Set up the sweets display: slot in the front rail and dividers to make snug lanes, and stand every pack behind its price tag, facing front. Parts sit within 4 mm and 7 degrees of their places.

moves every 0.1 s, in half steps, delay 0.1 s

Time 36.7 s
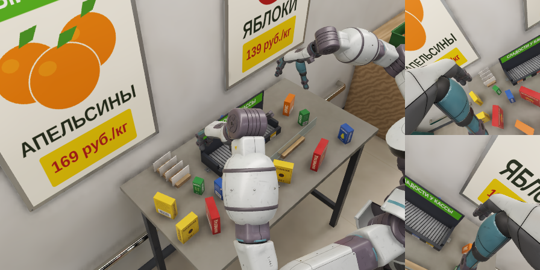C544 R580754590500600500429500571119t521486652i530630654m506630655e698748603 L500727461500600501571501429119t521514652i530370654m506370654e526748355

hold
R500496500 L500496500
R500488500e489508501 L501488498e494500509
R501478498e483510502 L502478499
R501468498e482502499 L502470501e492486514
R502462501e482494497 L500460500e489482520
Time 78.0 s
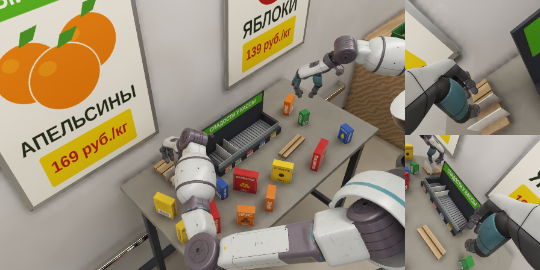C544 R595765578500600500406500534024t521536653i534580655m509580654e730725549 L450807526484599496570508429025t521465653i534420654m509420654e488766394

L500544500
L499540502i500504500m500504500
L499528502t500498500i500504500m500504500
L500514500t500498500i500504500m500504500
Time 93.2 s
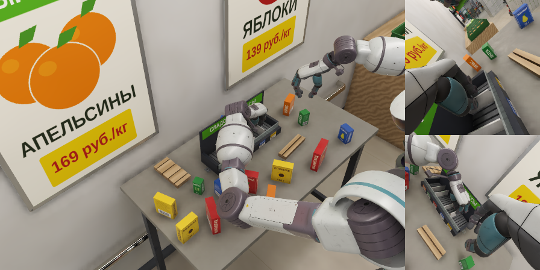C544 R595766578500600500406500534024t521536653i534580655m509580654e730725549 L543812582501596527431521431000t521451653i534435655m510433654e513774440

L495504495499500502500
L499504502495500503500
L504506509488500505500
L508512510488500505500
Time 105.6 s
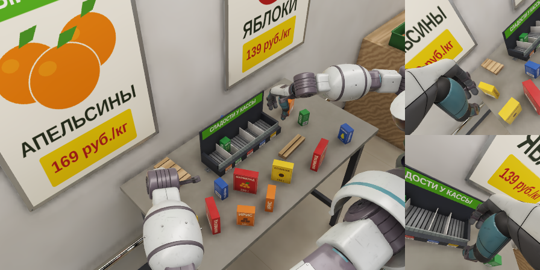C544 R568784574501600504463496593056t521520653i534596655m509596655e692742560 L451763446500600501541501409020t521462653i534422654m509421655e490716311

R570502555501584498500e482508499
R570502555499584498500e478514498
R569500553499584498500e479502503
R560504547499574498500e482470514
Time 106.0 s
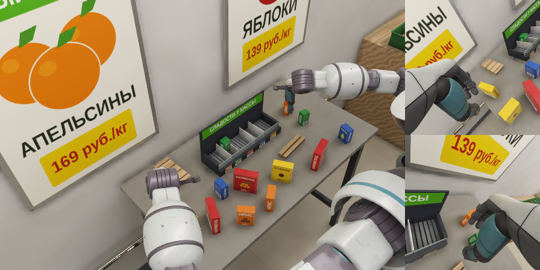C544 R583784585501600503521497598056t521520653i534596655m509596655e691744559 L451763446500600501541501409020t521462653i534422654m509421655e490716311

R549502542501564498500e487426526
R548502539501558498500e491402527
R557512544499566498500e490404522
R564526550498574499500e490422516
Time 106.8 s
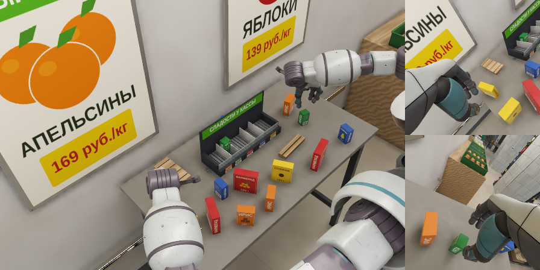C544 R604799601502600501588498548056t521520653i534596655m509596655e687722565 L451763446500600500541501409020t521462653i534422654m509421655e490716311

R500530500
hold
hold
hold
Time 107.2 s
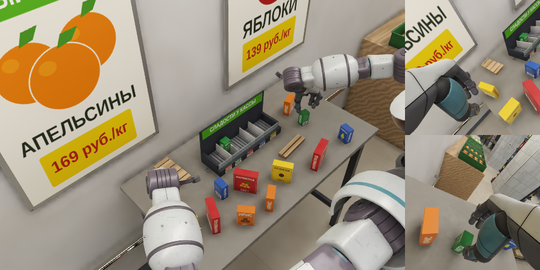C544 R604804601502600501589498546056t521520653i534596655m509596655e686725565 L451763446500600501541501409020t521462653i534422654m509421655e490716311

hold
R500516500500504500500t500504500i500496500m500497500
R502532501500506500500t500507500i500492500m500493500
R502544501t500510500i500490500m500490500
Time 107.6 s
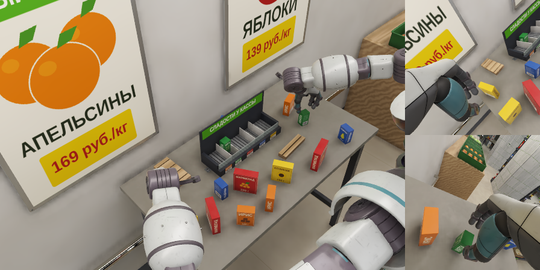C544 R604806601502600501589498545053t521521653i534594655m509595655e686726565 L451763446500600501541501409020t521462653i534422654m509421655e490716311

R499540502500502500500t500511500i500489500m500489500
R500528500t500511500i500489500m500489500
R500514500t500502500m500489500
Rt501503499i500497499m500498499
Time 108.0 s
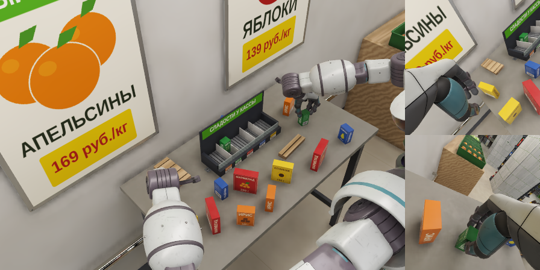C544 R604813601502600500590498543034t521530654i534584656m509584655e684730564 L451763446500600501541501409020t521462653i534422654m509421655e490716311

Rt502510497i499496498m499497497
Rt502517496i499495498m499497497
hold
Ri499492498m500493498
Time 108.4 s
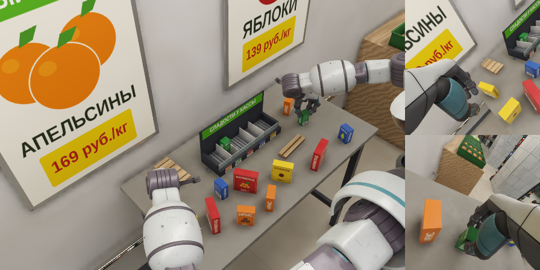C544 R604813601502600500590498543033t521530653i534583655m509584654e684730564 L451763446500600501541501409020t521462653i534422654m509421655e490716311

R502492501
R502476501
R500442500e507472504
R498404499e511458505
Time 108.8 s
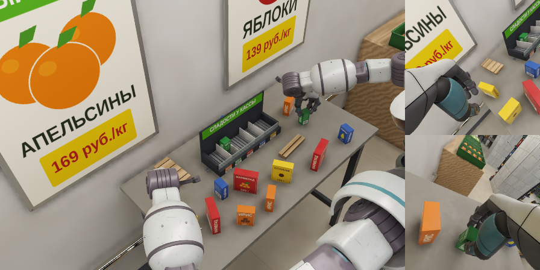C544 R605809601502600500590498543033t521530653i534583655m509583654e685728564 L451763446500600501541501409020t521462653i534422654m509421655e490716311

R493376496500494500500e513448505
R486370490500484500500e511444507
R468398479501466498500e502428509
R444444469501442498500e490414508
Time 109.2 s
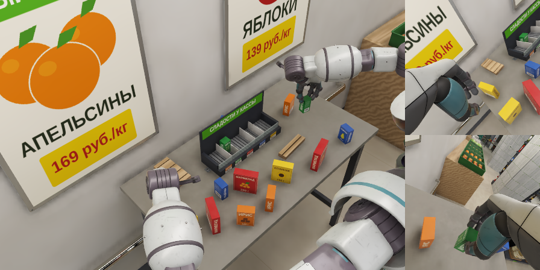C544 R602787600501600501587499550033t521530653i534583655m509583654e688720565 L451763446500600501541501409020t521462653i534422654m509421655e490716311

R428482459498424499500e489430503
R423496455498418499500e496460501
R423502453498416499500e502486501
R425502454499416502500e506492500
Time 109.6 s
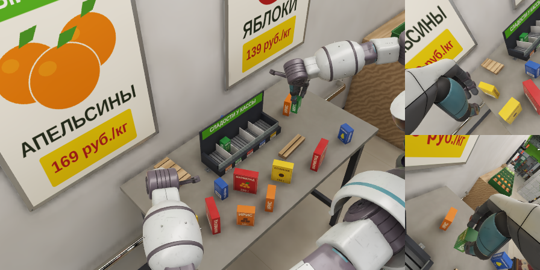C544 R588783592502600501551498586033t521530653i534583655m509583654e686706566 L451763446500600500541500409020t521462653i534422654m509421655e490716311

R425500454499416502500e513504497
R425500454499418502500e515508498
R423502453499418504500e513506499
R423504455497416503500e511500499
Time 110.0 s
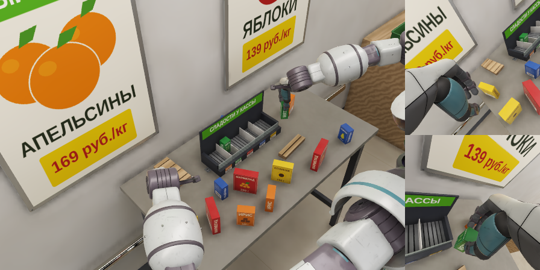C544 R573782582502600502495498600033t521530653i534583655m509583654e686706566 L451763446500600501541501409020t521462653i534422654m509421655e490716311

R423502455497416503500e511500499
R422496457499416504500e502496499
R425502454497416503500e494498500
R423502455497416503500e485498502
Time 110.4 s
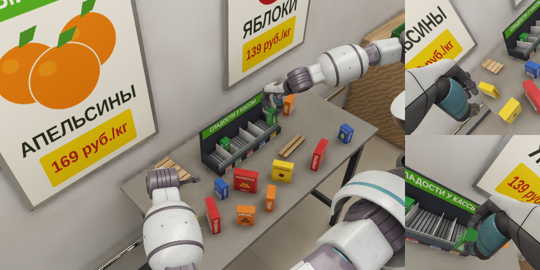C544 R558783573501600502441499581033t521530653i534583655m509583654e686705566 L451763446500600500541500409020t521462653i534422654m509421655e490716311

R423498455497416503500e474494504
R423500455497418503500e462492504
R424500458497420503500e451492504
R430500461497426503500e446494502
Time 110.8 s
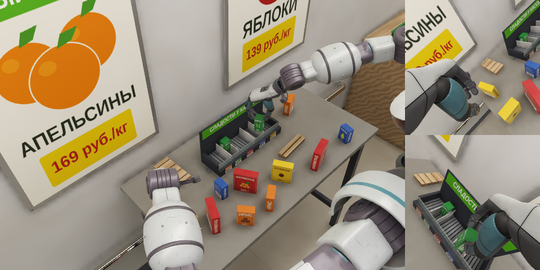C544 R541783563500600501404500529033t521530653i534583655m509583654e677703567 L451763446500600500541501409020t521462653i534422654m509421655e490716311

R435500464497432503500
R437500465497434503500
R437500465498434501500e430548498
R433502462498430501500e420570496
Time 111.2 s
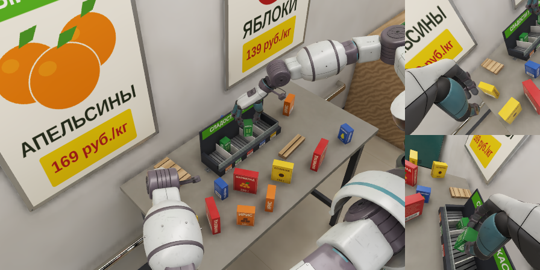C544 R530782557499600501401499488033t521530653i534583655m509583654e668704567 L451763446500600500541500409020t521462653i534422654m509421655e490716312

R430504459496426501500
R433520462498430501500
R446546469498444499500
R466570479500464500500
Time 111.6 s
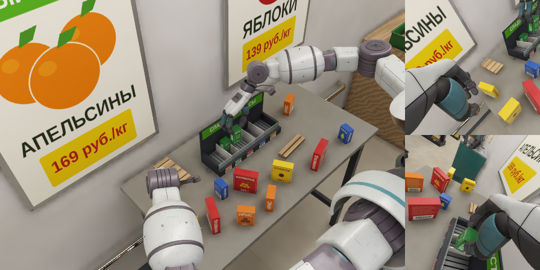C544 R515786548499600499420498440033t521530653i534583655m509583654e645719564 L451763446500600500541500409020t521462653i534422654m509421655e490716312

R486566490500484500500e466538487
R498542499e489518493
Rt500515497e499504498
R502508501
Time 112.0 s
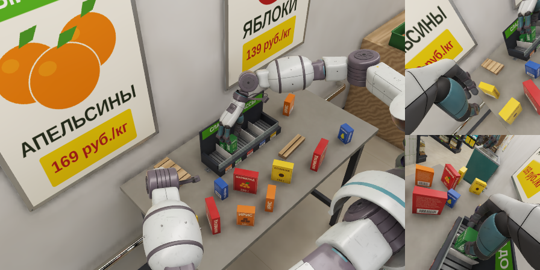C544 R513796547499600499425498434033t521530653i534583655m509583654e641725562 L451763446500600501541501409020t521462653i534422654m509421655e490716311

hold
hold
hold
R503500505494500507500
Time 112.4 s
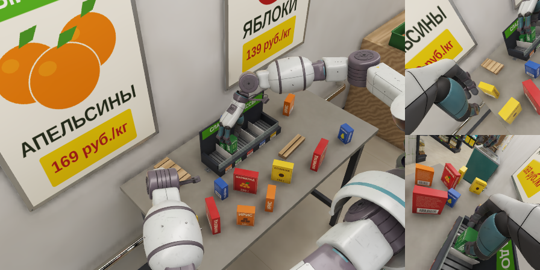C544 R513796547499600499425498434033t521530653i534583655m509584654e641725562 L451763446500600501541501409020t521462653i534422654m509421655e490716311

R508500508489502512500
R510502511486504515500
R508498508488504513500
R508502508492502508500
